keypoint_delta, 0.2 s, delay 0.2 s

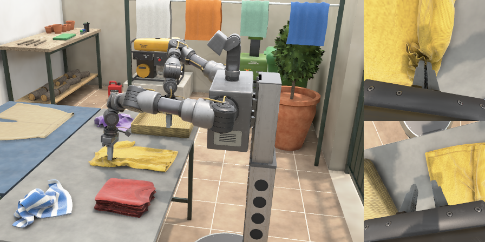R -57 781 1911, -2 100 -9, -17 -9 -98, 30. L -344 885 1727, -6 99 -8, -18 -9 -98, 3. Base. Camera 923, 1 37 93, 100 -1 0

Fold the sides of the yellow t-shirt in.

R500500500 L500500500496498480503502519 B500500500
